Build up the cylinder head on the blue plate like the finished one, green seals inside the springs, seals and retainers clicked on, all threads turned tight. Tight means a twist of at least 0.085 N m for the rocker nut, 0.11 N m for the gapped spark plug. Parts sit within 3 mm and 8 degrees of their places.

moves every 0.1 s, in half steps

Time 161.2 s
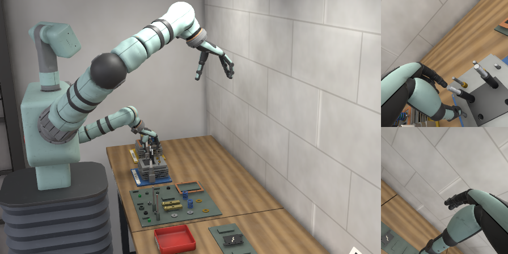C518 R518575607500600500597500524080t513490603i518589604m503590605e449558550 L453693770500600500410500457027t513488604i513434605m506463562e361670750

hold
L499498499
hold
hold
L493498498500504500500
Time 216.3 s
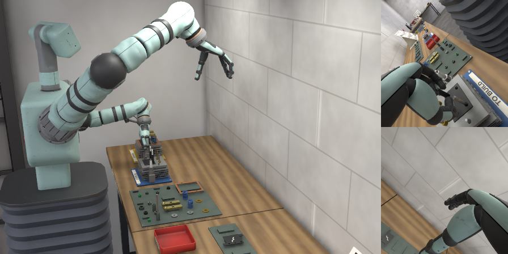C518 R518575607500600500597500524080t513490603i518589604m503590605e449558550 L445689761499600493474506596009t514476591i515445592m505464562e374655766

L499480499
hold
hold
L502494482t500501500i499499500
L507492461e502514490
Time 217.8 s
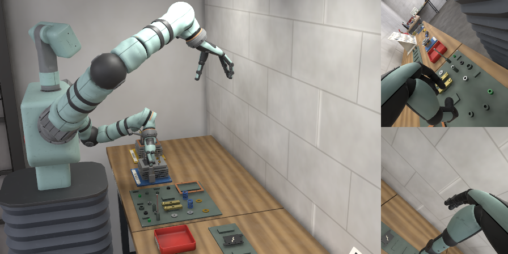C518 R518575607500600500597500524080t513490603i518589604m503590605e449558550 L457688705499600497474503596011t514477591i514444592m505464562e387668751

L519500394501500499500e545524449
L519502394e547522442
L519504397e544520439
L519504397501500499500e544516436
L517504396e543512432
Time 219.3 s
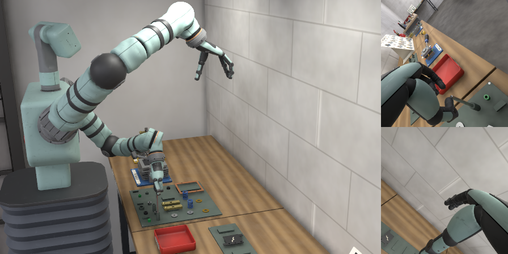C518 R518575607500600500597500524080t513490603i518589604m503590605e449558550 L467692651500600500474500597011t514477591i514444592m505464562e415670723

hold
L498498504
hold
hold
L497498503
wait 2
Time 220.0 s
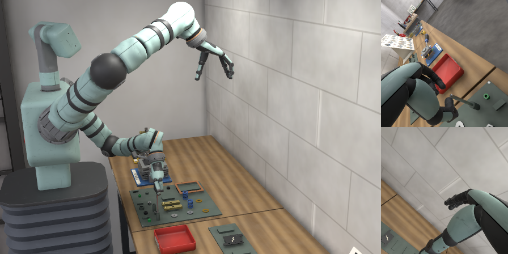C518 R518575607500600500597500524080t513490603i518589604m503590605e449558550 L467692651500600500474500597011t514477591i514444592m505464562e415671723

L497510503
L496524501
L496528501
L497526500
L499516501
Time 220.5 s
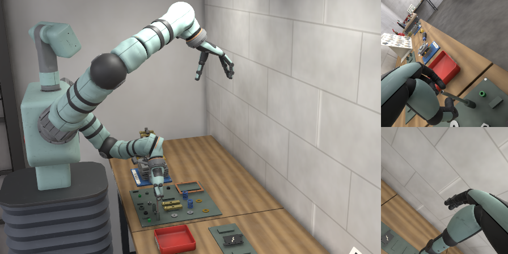C518 R518575607500600500597500524080t513490603i518589604m503590605e449558550 L467699651500600500474500597011t514477591i514444592m505464562e412672723

hold
hold
Lt501497500i501504500
Lt501495500i501506500
hold
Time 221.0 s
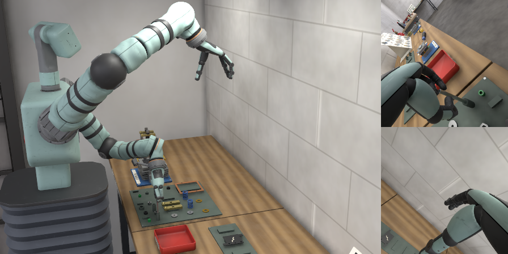C518 R518575607500600500597500524080t513490603i518589604m503590605e449558550 L467699651500600500474500597006t515474591i515448592m505464562e412672723

Li501506500
Li501506500
Lt500499500i501506500
Lt499498500i500506499
Lt500496500
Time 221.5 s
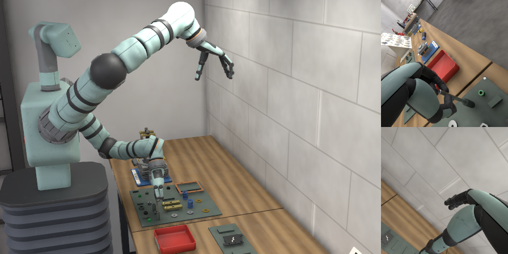C518 R518575607500600500597500524080t513490603i518589604m503590605e449558550 L467699651500600500474500597000t515472591i516456592m505464562e412672723

Lt500499499i500502499
Lt501498498i501502498m500500498
hold
Lt500497498i500504498m500500497
Lt500497499i500503499
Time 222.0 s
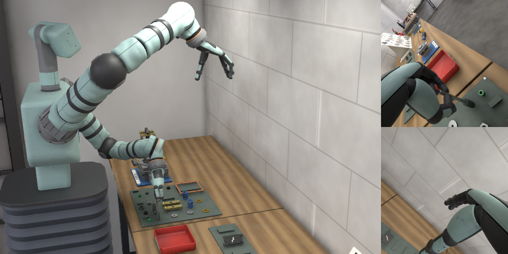C518 R518575607500600500597500524080t513490603i518589604m503590605e449558550 L467699651500600500474500597000t515471590i516456592m505463559e412672723

hold
hold
L496478501
L496460501m500500499
L499454501
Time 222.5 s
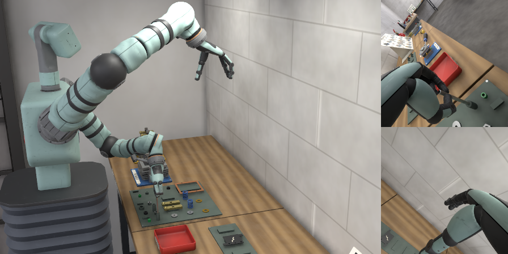C518 R518575607500600500597500524080t513490603i518589604m503590605e449558550 L467694651500600500474500597000t515471590i516456592m506463558e413671724

L499458501
L499474501
L499488501
hold
L496498501
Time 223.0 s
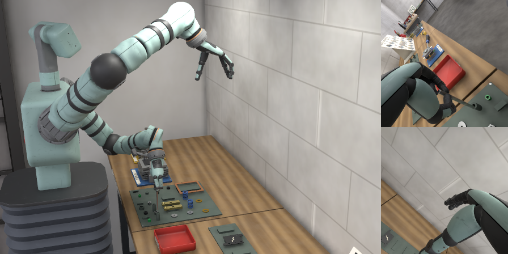C518 R518575607500600500597500524080t513490603i518589604m503590605e449558550 L467690651500600500474500597000t515471590i516456592m506463558e416669725

L496498504e497504497
L494490517e496502507
L490484537e492498527
L485480563e483494549
L482476586e473490564
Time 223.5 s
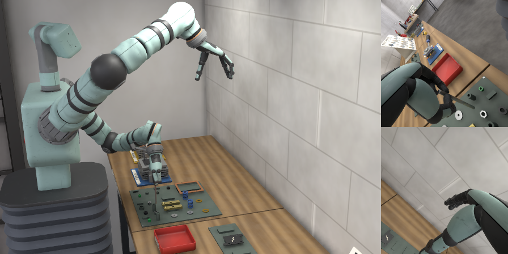C518 R518575607500600500597500524080t513490603i518589604m503590605e449558550 L465686661500600499474501597000t515471590i516456592m506463558e413669731

L479476600e464484573
L477476604497500500500e457480577
L479478605e453478575
L479478605e451476571
L477478604500500500500e449472565
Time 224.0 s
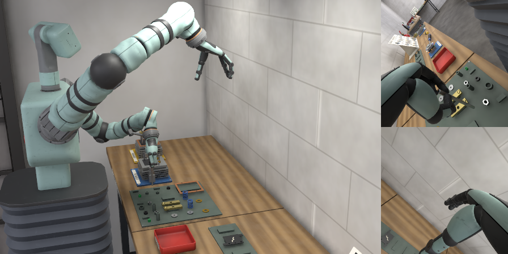C518 R518575607500600500597500524080t513490603i518589604m503590605e449558550 L460681690501600498474502596000t515471590i516456592m506463558e401664751

L476480605499500501500e444470561
L477480607499500501500e445466555
L477482607e448464549
L479482605500500500500e448464544
L479482605499500499500e449464537
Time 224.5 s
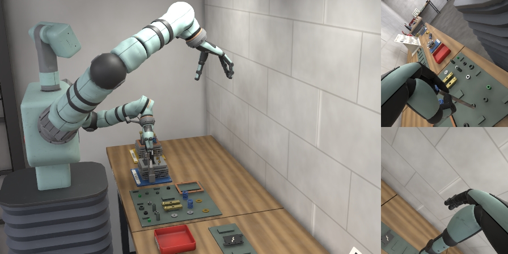C518 R518575607500600500597500524080t513490603i518589604m503590605e449558550 L454676719501600496474504596000t515471590i516456592m506463558e386655765

L479484605e454464533
L479486605499500501500e458464529
L479488603e465468522
L480490596500500500500
L485498572
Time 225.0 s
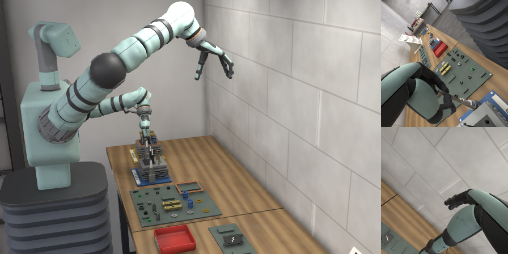C518 R518575607500600500597500524080t513490603i518589604m503590605e449558550 L448673746502600494474506596000t515471590i516456592m506463558e374646772

L489504546500500500500
L494502522
hold
hold
hold
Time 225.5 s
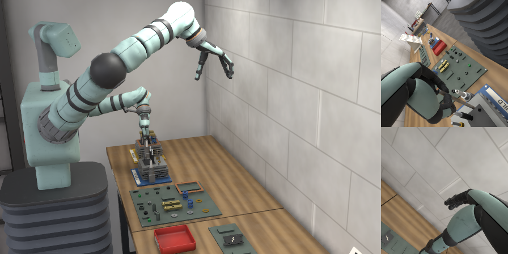C518 R518575607500600500597500524080t513490603i518589604m503590605e449558550 L448674751502600494474506596000t515471590i516456592m506463558e373645773

hold
hold
L497498497
hold
L499496496
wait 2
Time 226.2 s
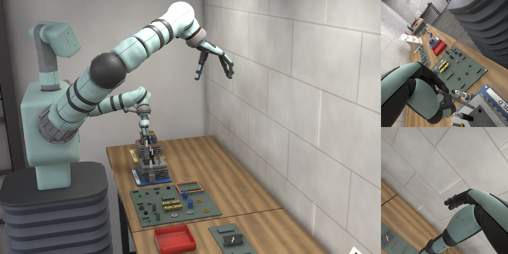C518 R518575607500600500597500524080t513490603i518589604m503590605e449558550 L448674750502600494474506596000t515471590i516456592m506463558e373645773

L497506500
L497516500499500499500
L497522500
L499524499499500499500
L499522499
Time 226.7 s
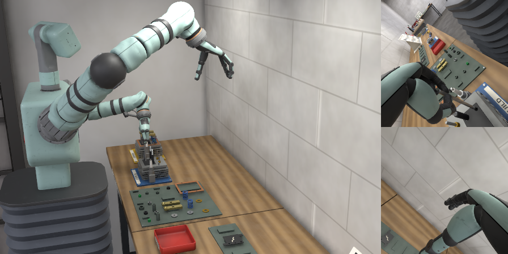C518 R518575607500600500597500524080t513490603i518589604m503590605e449558550 L448680750502600493474507596000t515471590i516456592m506463558e372648771

L499518499
L499508499
L497500500500500500500
hold
hold
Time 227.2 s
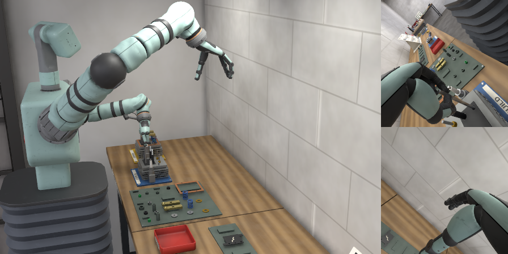C518 R518575607500600500597500524080t513490603i518589604m503590605e449558550 L448682750502600493474508596000t515471590i516456592m506463558e372649770

L499498499
L500498497
L500500497
L500502497
L500504497
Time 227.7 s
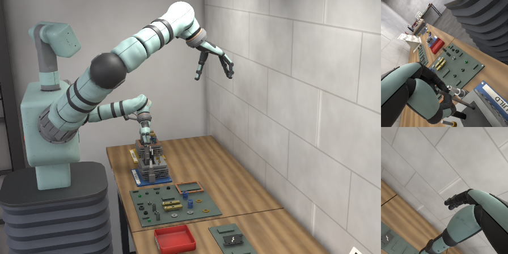C518 R518575607500600500597500524080t513490603i518589604m503590605e449558550 L448683750502600493474507596000t515471590i516456592m506463558e372650770

L499504499
hold
hold
hold
L499514499
L499534499e502526484
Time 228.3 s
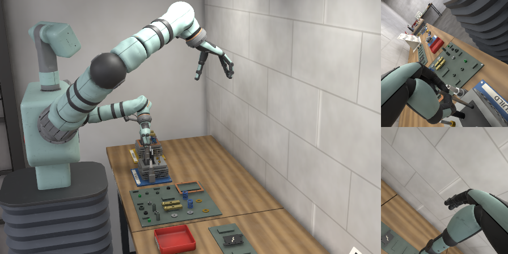C518 R518575607500600500597500524080t513490603i518589604m503590605e449558550 L448685750502600493474508596000t515471590i516456592m506463558e372651769

L499544499e502532479
L499546499
L499542499
L497538500
L496520498
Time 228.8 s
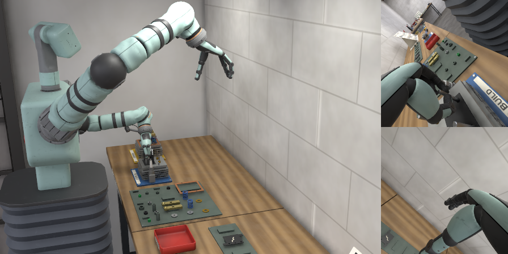C518 R518575607500600500597500524080t513490603i518589604m503590605e449558550 L448698750502600493474508596000t515471590i516456592m506463558e373658764

L497504497
hold
hold
Lt500498499
Lt500499500i500501500
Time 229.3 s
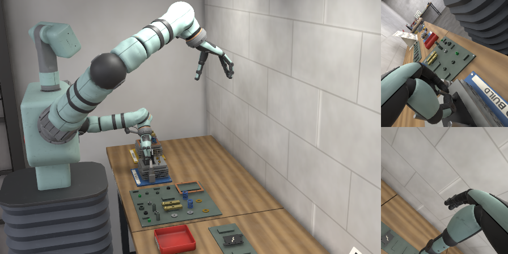C518 R518575607500600500597500524080t513490603i518589604m503590605e449558550 L448699750502600493474508596000t515471590i516456592m506463558e373658763

Lt500501500i500499500
Lt500502500
Lt500502500i500498500
Lt500503500i499497500
Lt500505500i499493500m500500501
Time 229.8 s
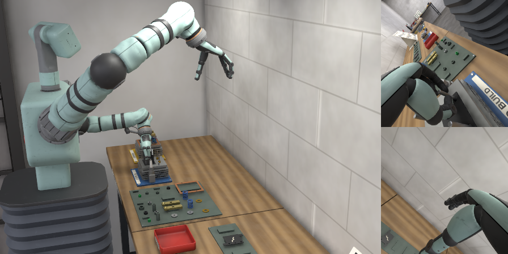C518 R518575607500600500597500524080t513490603i518589604m503590605e449558550 L448699750502600493474507596003t514474591i515453592m506463558e373658763

Lt500505500i499491499m500500502
Lt500502500m500501503
Lt500499500m500500502
L499494499m500500502
L499476499m500499502
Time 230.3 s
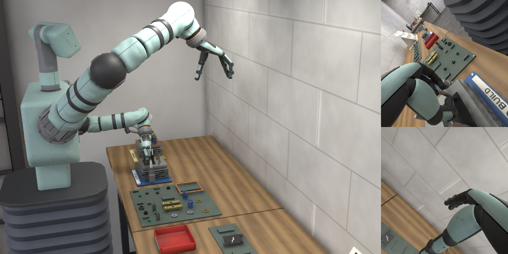C518 R518575607500600500597500524080t513490603i518589604m503590605e449558550 L448698750502600493474507596009t514476591i515445592m506464561e373658764

L499456499
L497448500
L499450499
L499470499
hold
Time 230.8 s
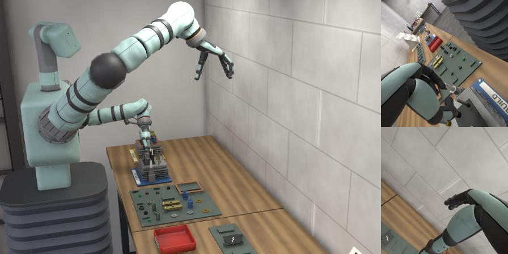C518 R518575607500600500597500524080t513490603i518589604m503590605e449558550 L448688750502600493474507596009t514476591i515445592m506463562e372653768

L497496500
hold
L500496497t500503500i500497500
L510490488500498500500t499509501i499491500
L521486475500496500500t499509501e521508494
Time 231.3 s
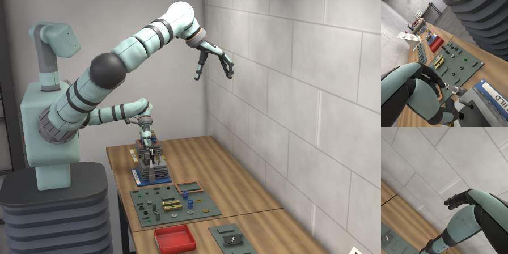C518 R518575607500600500597500524080t513490603i518589604m503590605e449558550 L450687749502600493473507596017t514481591i514440592m506463562e373652768

L540494454501494501500t499506500e537520484
L557506435501490501500
L567516426503488500500
L569522421503488500500
L570526420503486500500
